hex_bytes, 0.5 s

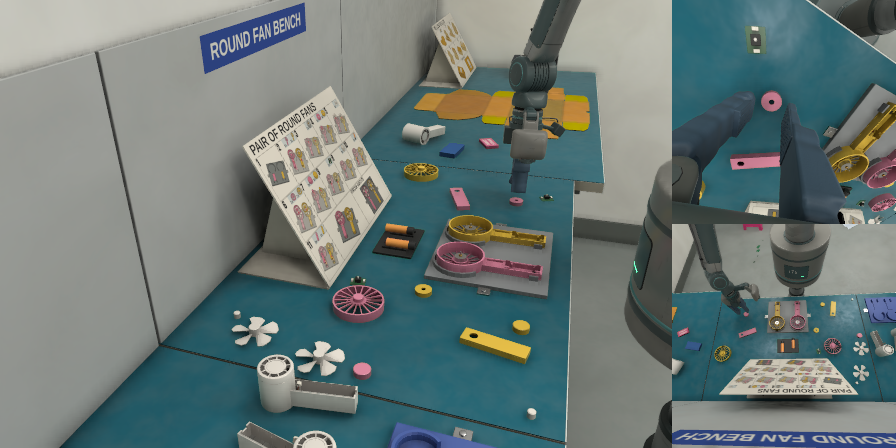R 396 546 1206, -4 99 -13, -23 -14 -96, 37. Base. Camera 594, -1 46 89, 100 3 0

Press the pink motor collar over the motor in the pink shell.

8007F38118118017FF96F800800800
